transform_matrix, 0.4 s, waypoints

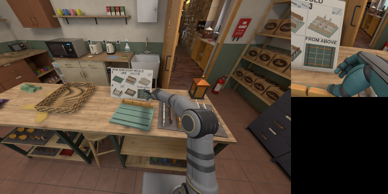R 647 190 131, 22 51 -83, 91 -42 -2, 26, tips 13 20 105, 18 58 105, 3 59 105. Base. Head 5 39. Camera 25 166 645, 78 6 -63, 8 -100 0
matrix: 0.361 0.907 0.215 0.647 0.750 -0.420 0.511 0.190 0.554 -0.023 -0.832 0.131; gripper: 0.026; thumb: 0.013 0.020 0.105; index: 0.018 0.058 0.105; middle: 0.003 0.059 0.105
base: 0.000 0.000 0.000
head: 0.080 0.680

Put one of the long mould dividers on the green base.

matrix: 0.666 0.627 0.405 0.625 0.520 -0.779 0.351 0.029 0.535 -0.023 -0.844 0.131; gripper: 0.025; thumb: 0.013 0.021 0.104; index: 0.017 0.058 0.105
base: 0.000 0.000 -0.001
head: 0.077 0.680
